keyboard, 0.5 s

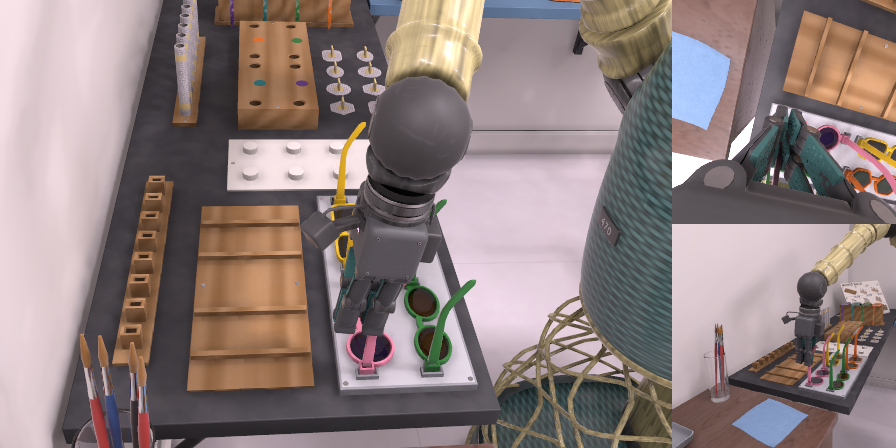R 58 540 520, -14 99 0, -8 -1 100, 4. Camera 640, 4 63 78, 100 -6 0

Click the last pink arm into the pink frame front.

> f16 x4
